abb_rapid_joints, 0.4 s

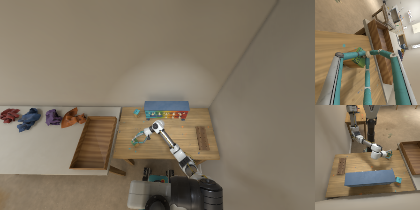R joints 22 3 -43 89 72 -83 -11, 368 243 914, -39 76 -52, 64 63 44, 14, tips 0 -13 199, 12 7 199, -12 6 198. Torso joints 528. Base. Camera 45 2 2040, 54 4 -84, 8 -100 0
MoveAbsJ [21.5,2.6,-42.7,89.3,72.0,-82.9,-11.0], vmax, fine, tool0;
g_MoveTo 13.9;
Set_thumb [0.0,-12.7,199.0];
Set_index [12.4,6.9,198.6];
Set_middle [-11.5,6.3,198.4];
Set_torso [527.6];
Set_base [0.0,0.0,0.0];

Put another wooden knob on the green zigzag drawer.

MoveAbsJ [20.9,2.0,-39.1,83.3,79.2,-82.5,-19.0], vmax, fine, tool0;
g_MoveTo 0.0;
Set_thumb [0.0,-6.9,196.7];
Set_index [1.4,0.0,193.9];
Set_middle [-4.1,3.5,195.6];
Set_base [-0.2,0.0,0.0];
